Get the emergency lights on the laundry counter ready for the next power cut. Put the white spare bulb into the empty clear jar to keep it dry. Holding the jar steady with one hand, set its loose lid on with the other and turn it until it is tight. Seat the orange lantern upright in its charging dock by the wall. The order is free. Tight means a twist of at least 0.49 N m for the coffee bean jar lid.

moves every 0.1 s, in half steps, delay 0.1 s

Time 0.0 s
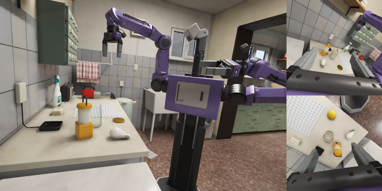C510 R450488468500600500589500455094e525455497 L563493411401507508506468594094e697514417

hold
R496504494500496502500
R489512485498490502500e500506476
R477528468498476506500e495512464
R464544451499460510500e489514461
R455558437499442514500e485514465
R452566429499428518500
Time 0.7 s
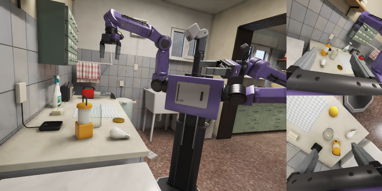C510 R446492463497600499594503467094e525457492 L563493411401507508506468594094e697514417

R457570431500420522500
R465568436502414524500
R476564444504412526500
R482560449508412527500e515504489
R489558455510412529500e521502490
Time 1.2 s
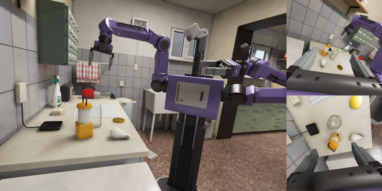C510 R437507449484598494595517525094e523458487 L563493410401507508506468594094e697514417

R493558458514412531500
R497556462516412531500
R501554466518414531500
R506552469521416533500
R508552471525418534500
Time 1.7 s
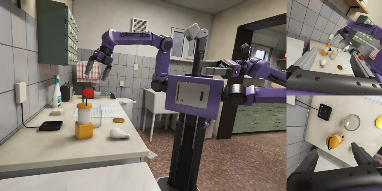C510 R436520440468594489554528580094e526458486 L563493410401507508506468594094e697514417

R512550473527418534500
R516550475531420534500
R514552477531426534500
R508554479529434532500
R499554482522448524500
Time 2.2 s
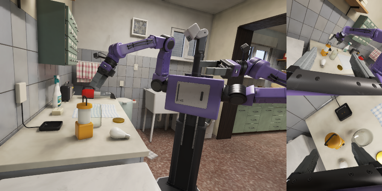C510 R438531434453587483491514599094e530458488 L563493410401507508506468594094e697514417

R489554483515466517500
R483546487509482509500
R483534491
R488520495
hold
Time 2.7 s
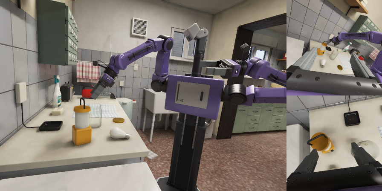C510 R436542430447583481465500594094e526459485 L562493410401507508506468594094e697514417

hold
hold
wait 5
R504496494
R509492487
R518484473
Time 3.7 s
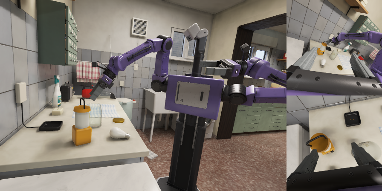C510 R435543430447582480465500594094e525459484 L563493411401507508506468594094e697514417

R525476462
R528474452
R526480450
R515496455e495508484
R497514464e481510481
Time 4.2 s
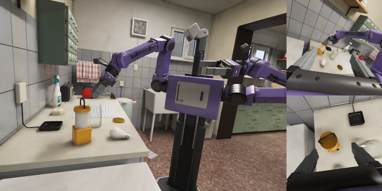C510 R440538422447582480465500594094e529461482 L563493410401507508506468594094e697514417

R480534473e468514476
R470548480e466520469
R465556485e463524467
R465556487500498500500e464524469
R467552488
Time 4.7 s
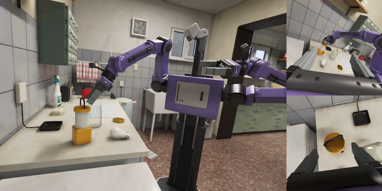C510 R437545416447583481465500594094e523464476 L563493411401507508506468594094e697514417

R469548490
R473542490
R477536492
R483526493
R490516497
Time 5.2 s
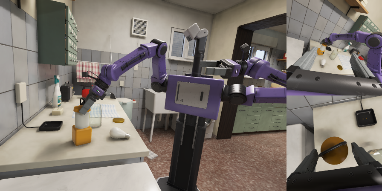C510 R430556413447583480465500594094e516469470 L563493410401507508506468594094e697514417

R494508498
hold
hold
hold
R500500500500500500471
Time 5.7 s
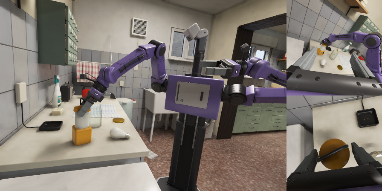C510 R428558413447583480464500593094e514471469 L563493410401507508506468594094e697514417

hold
hold
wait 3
R502492500
R500482500
R498464502500502500500
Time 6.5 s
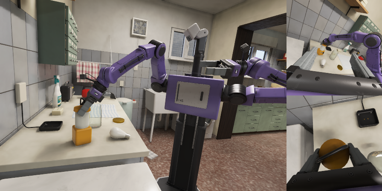C510 R428558413447583480465500593075e514471469 L562493410401507508506468594094e697514417

R490448507
R477440516498506500500
R458446525498508500500
R435462537500514502500
R415478547500516502500e458512503
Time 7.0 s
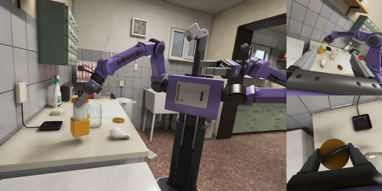C510 R423548416447583482468500595075e513468473 L563493410401507508506468594094e697514417

R404490553500518502500e450518500
R400490556498518500500e442522502
R400492558500518500500e438524505
R400490558500518500500
R400492558500518502500
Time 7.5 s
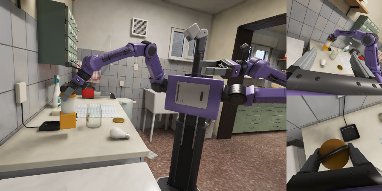C510 R402546427445583490481500598075e502472474 L562493410401507508506468594094e697514417

R400492556500518502500
R402494556500518502500
R406494553498516502500
R417500548498514502500
R431506539498512502500
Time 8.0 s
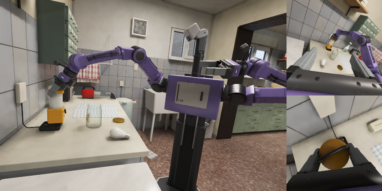C510 R380545440444583497494500600075e486480477 L562493410401507508506468594094e697514417

R454514526500508500500
R473520516
R490520507500502500500
R498514502
hold
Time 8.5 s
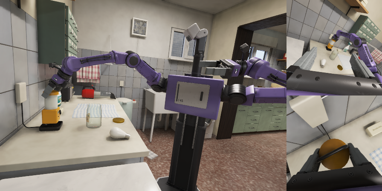C510 R372549444444583500499500600075e478488479 L562493410401507508506468594094e697514417

hold
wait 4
R504494500
hold
hold
hold
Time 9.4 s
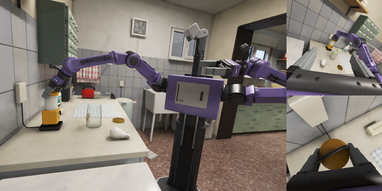C510 R372550444444583500500500600075e478488479 L562493410401507508506468594094e697514417

hold
R502500502
R502506502
R502508502
R502510500
R502510500
R502510500
